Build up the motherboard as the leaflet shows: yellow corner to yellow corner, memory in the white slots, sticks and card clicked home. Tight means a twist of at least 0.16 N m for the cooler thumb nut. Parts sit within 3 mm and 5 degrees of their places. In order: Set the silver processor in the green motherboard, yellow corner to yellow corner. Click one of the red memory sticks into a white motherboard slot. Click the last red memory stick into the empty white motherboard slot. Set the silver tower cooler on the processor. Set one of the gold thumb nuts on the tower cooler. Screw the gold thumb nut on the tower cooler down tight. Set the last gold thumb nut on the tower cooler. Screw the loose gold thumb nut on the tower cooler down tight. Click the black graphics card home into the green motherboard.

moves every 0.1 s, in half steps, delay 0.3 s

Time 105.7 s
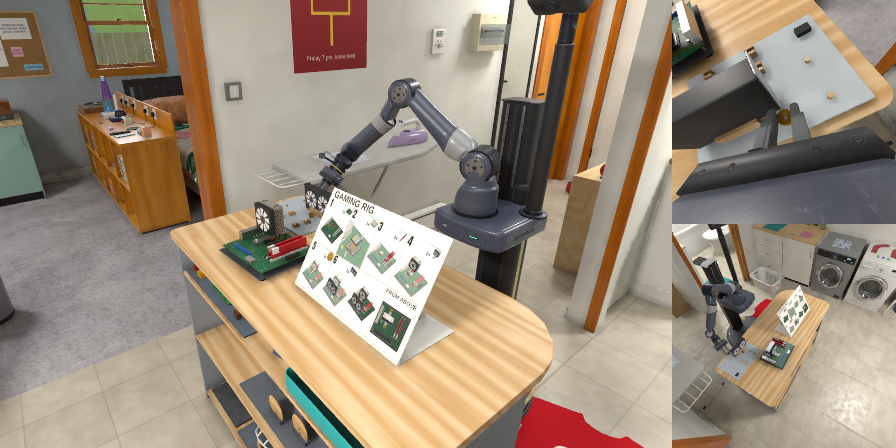C525 R474655656436571469456500590020e560550641

R491424468500494500500
R486430449500490500500
R480454427500486500500
R476474412500484500500
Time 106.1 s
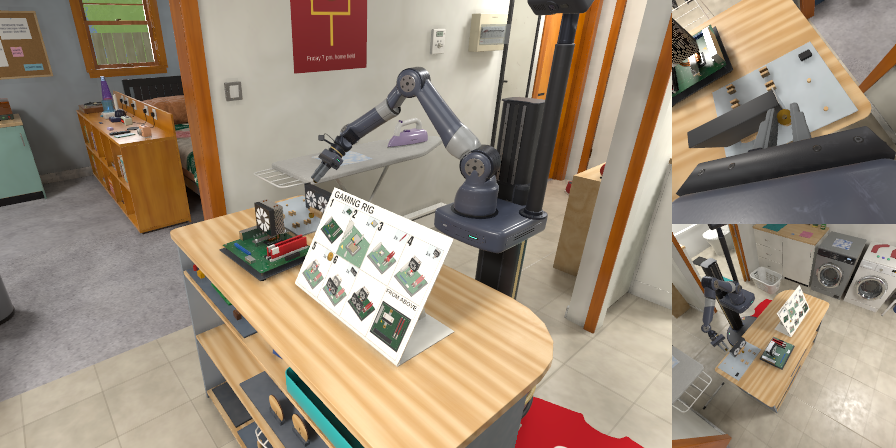C525 R474635655437571469455500589020e567541636

R473490402500482500500
R472498400500480500500
R472502400497480501500
R471502402497482501500
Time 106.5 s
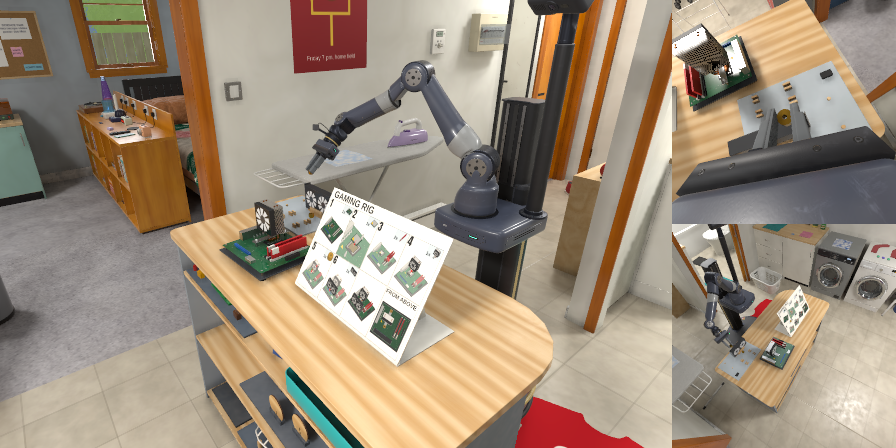C525 R470623640440571463447500585020e568536628

R472502400500482500500
R474500401500482500500
R474500401500480500500
R473502402500480500500
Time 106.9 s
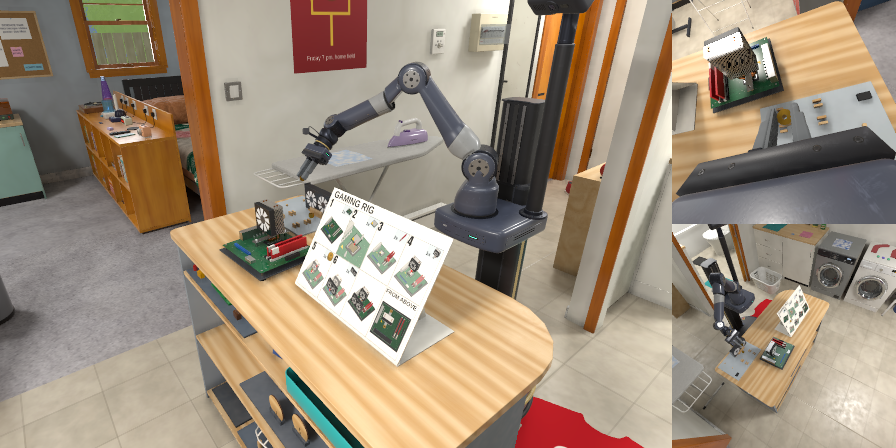C525 R463623618446571454435500576020e563537620

R473508402499482502500
R475516408499484502500
R477538419500484500500
R481558436498488499500
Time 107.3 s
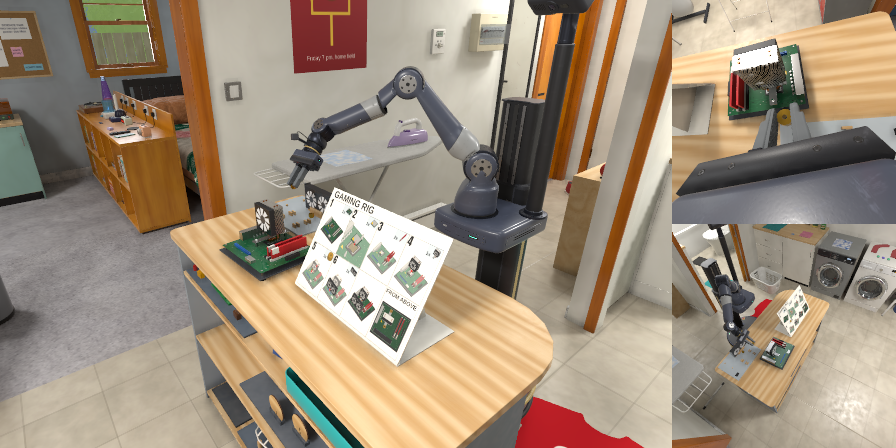C525 R457623597454571447425500566020e558540612

R489570459497492501500
R495572476499496502500
R499556491
R501538498
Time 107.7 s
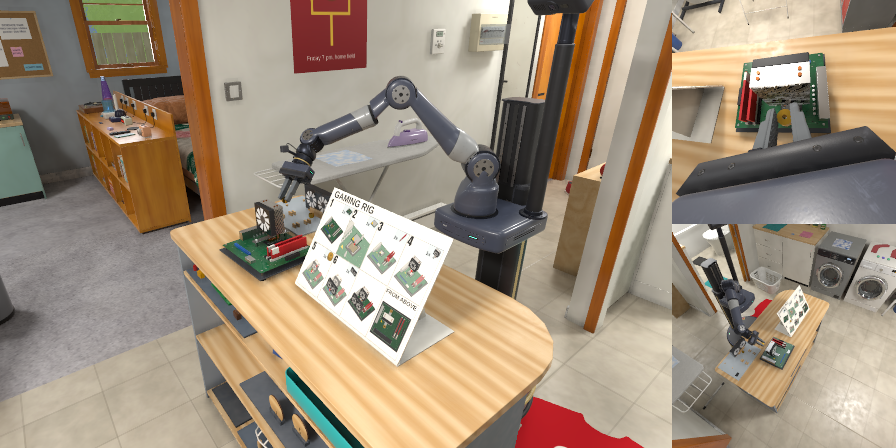C525 R452631579460571442418500557020e550548606

R502516501
R502506501
hold
hold
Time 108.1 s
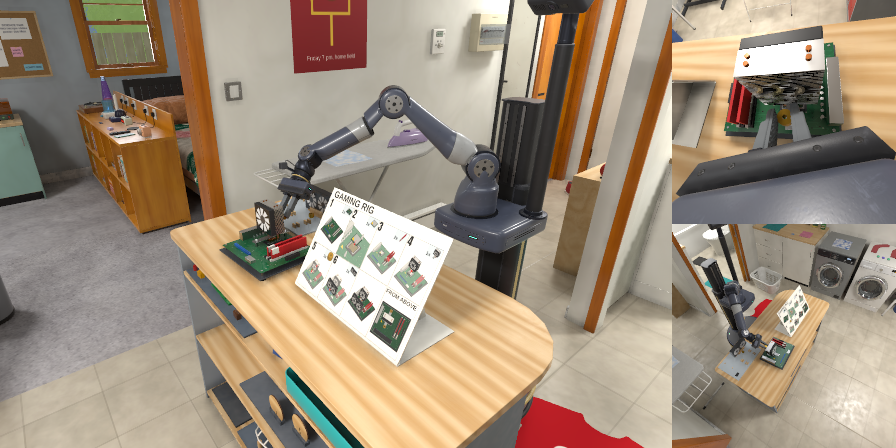C525 R451643576460571441417500556020e545554605

hold
R500510500
R500518500
R498530499
R498536499
R500530500
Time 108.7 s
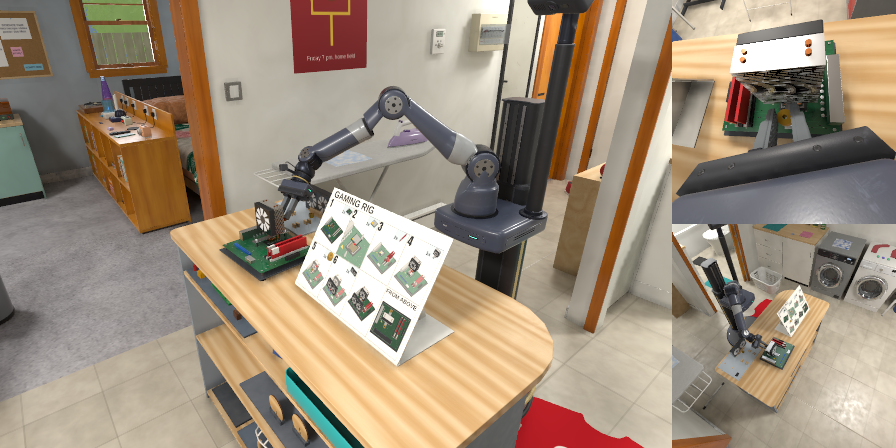C525 R452644576460571441417500556020e545554605

R502514501
R502508501
R502508501
R500510500
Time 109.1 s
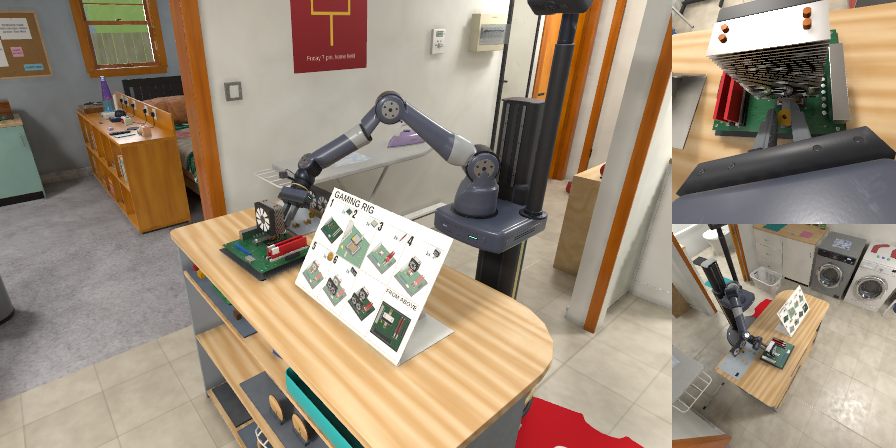C525 R451650576460571441417500556020e543558605

R500510500
hold
hold
R499504502500504500500
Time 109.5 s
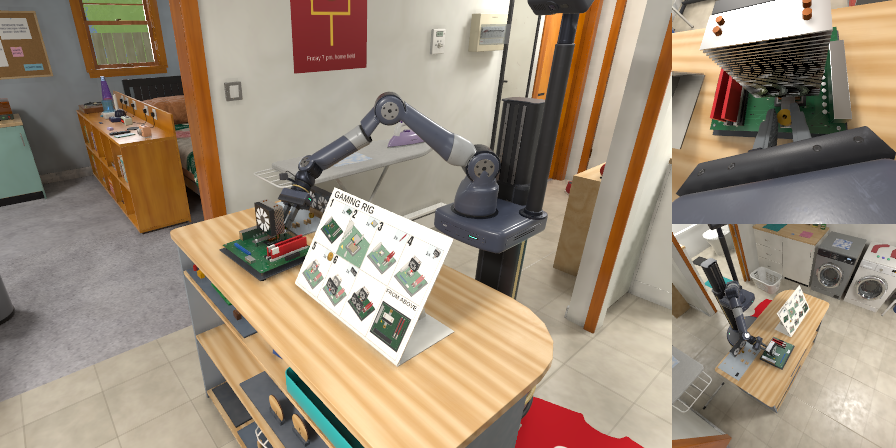C525 R451651576460570441417500556020e542559605

R499506502500508500500
R499506502500516500500
R499506502500520500500
R499500502501514498500
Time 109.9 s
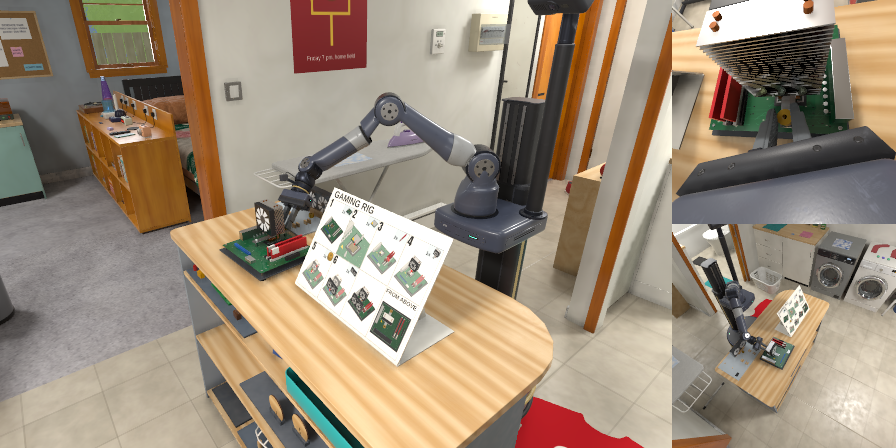C525 R451652575460571441417500556020e542559605

R499496502
hold
hold
R502494501499500502510
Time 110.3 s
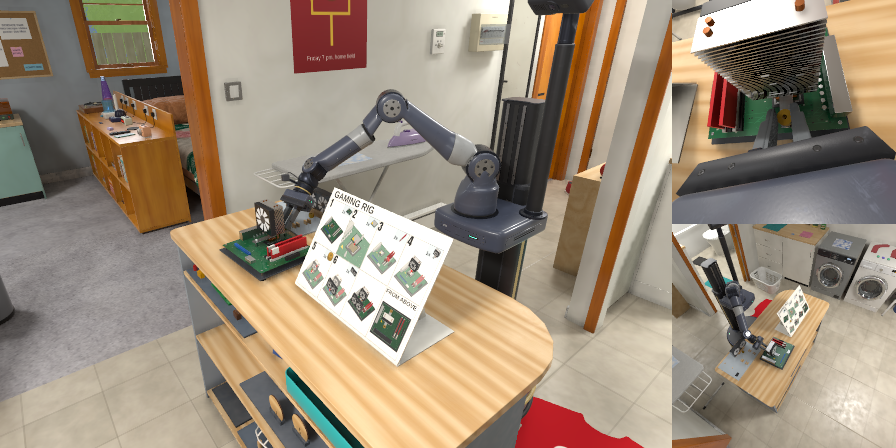C525 R451652576454570446424500565020e544556604

R502494501499500502506
R501496503
hold
hold
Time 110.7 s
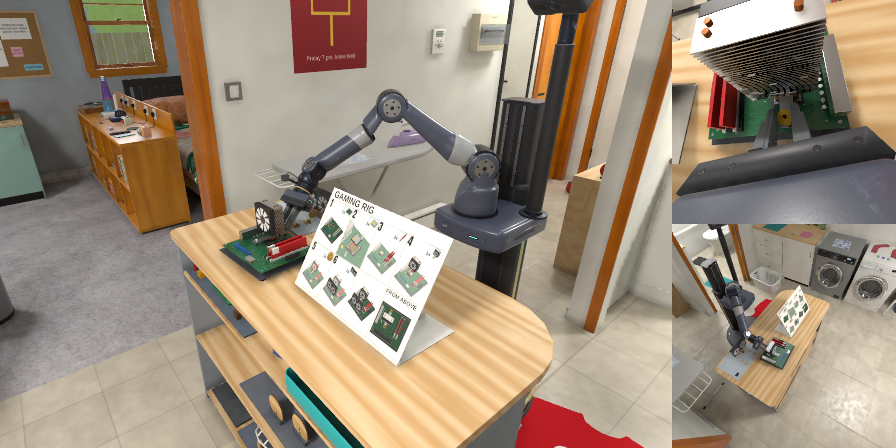C525 R451652576454571446424500565020e544556603

R501502498
hold
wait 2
R499510497500486500500
R499518493500476500500
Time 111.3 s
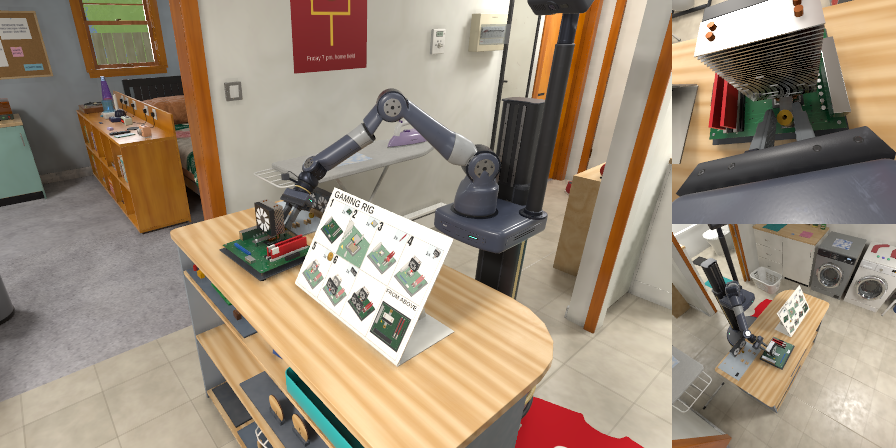C525 R451651576454570446424500565026e544556604

R500516485500482500500
R502504484
R519500512
R533500542
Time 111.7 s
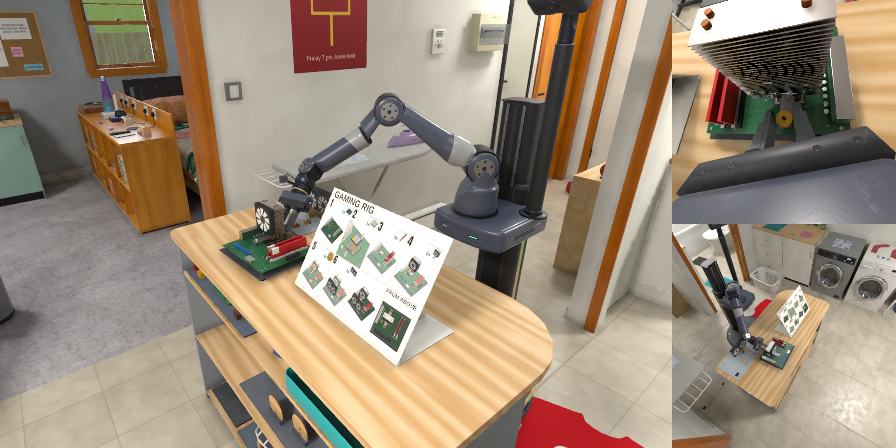C525 R451654575460571442418500557026e542559604

R521500543
R494502521
R472502484
R465502453
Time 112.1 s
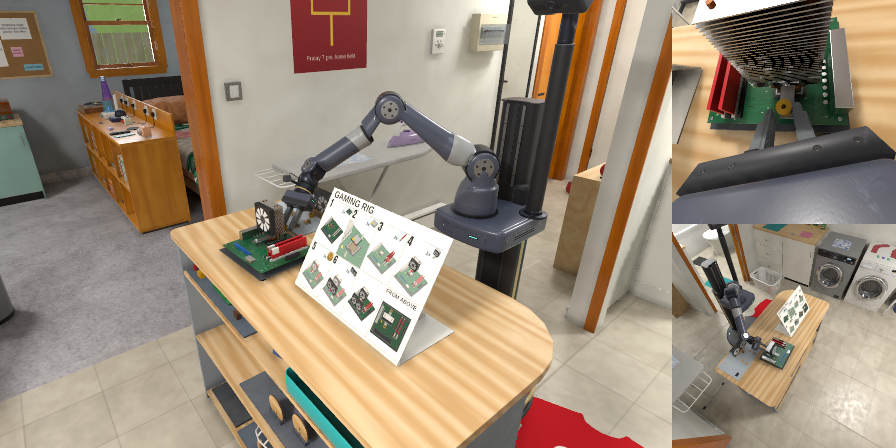C525 R454654578460570441417500556027e543558606

R477500456
R506500481502502501500
R529500518
R536500545
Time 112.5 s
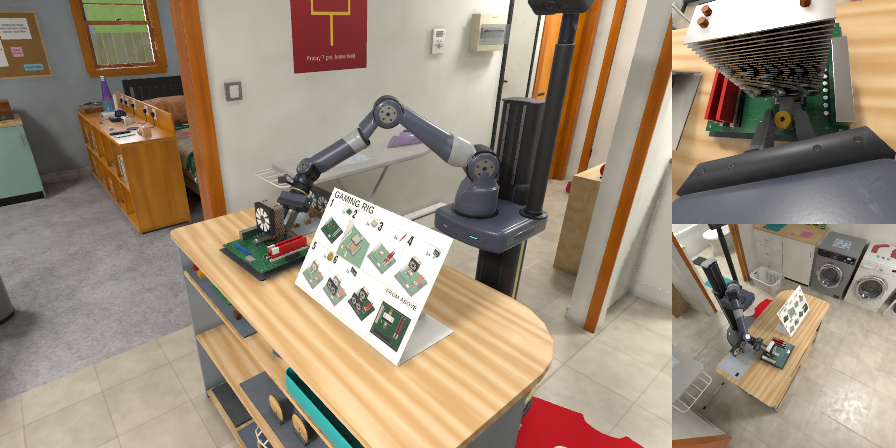C525 R450654574461571441417501555026e541561605

R523502544
R494502521
R470502483
R463502453
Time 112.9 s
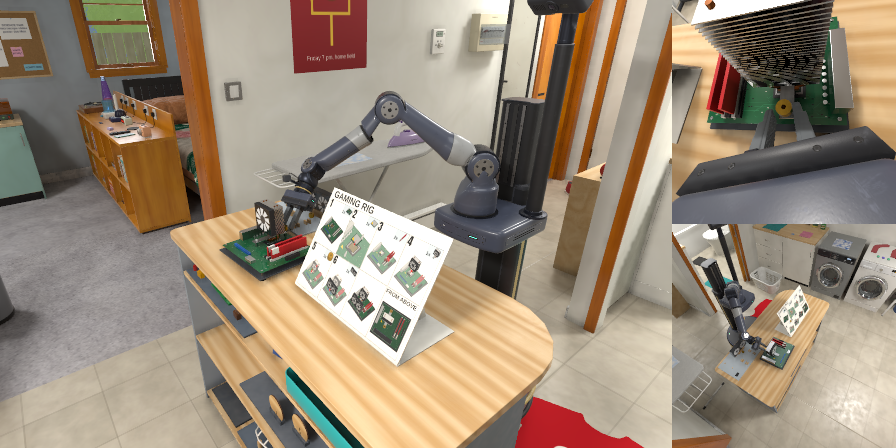C525 R454654579461571442417500556026e543558606

R477500456
R506500481
R530502517
R537502546
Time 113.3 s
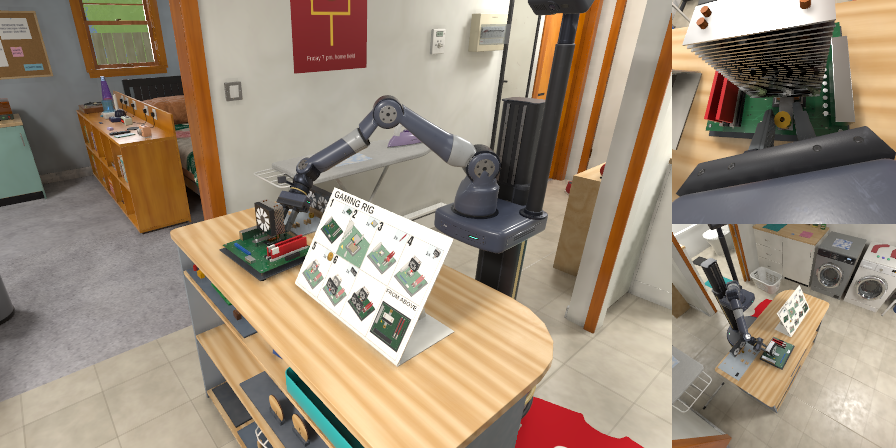C525 R450654574462571441416501555027e541561605

R523502544
R495502522
R470502483
R463502453
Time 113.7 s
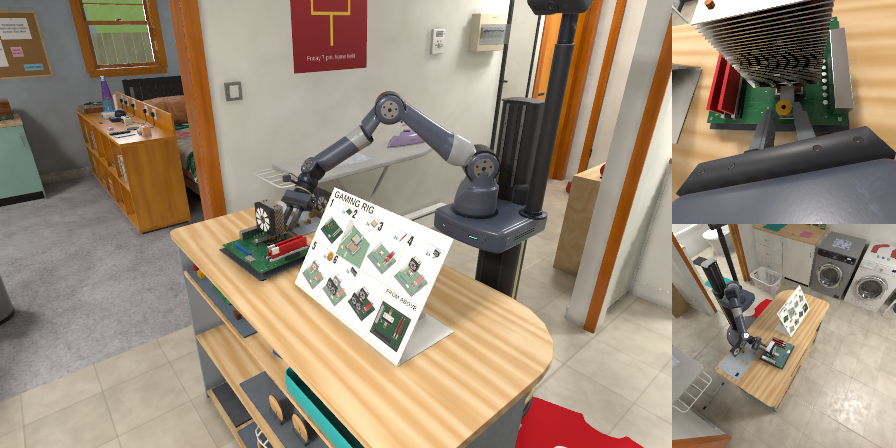C525 R454654578460571442417500556027e543558606

R475500455
R506500481
R529500518
R536500545
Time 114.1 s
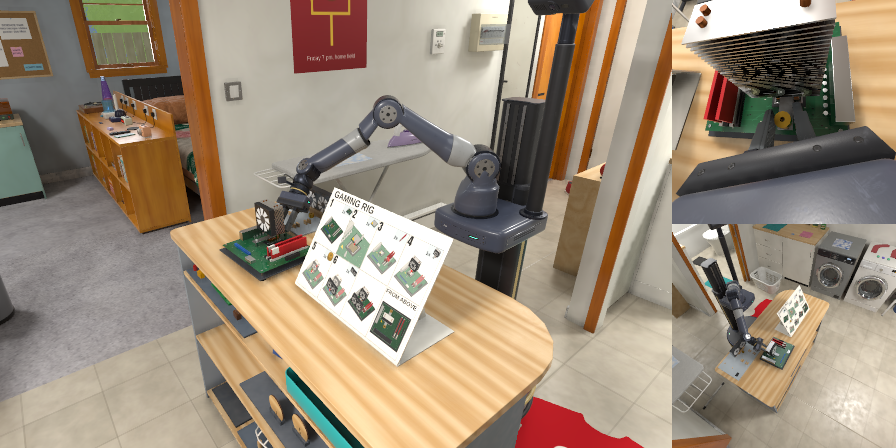C525 R450654575462571441416501555027e541561605

R521502543
R494502521
R470502483
R465500453
